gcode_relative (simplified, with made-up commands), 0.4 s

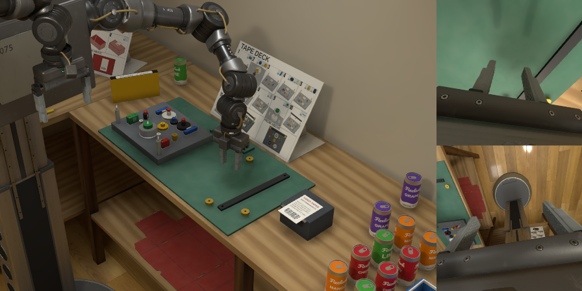R 315 -29 534, 0 0 -100, 0 -100 0, 110. L 311 531 81, 0 -1 -100, 99 14 0, 46. Base. Camera 1506 -687 1335, -59 57 -57, 70 72 0

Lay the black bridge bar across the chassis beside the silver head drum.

T2 G91 G1 X75.4 Y8.4 Z-26.3 A0.1 B-0.1 C-11.9 S45.9
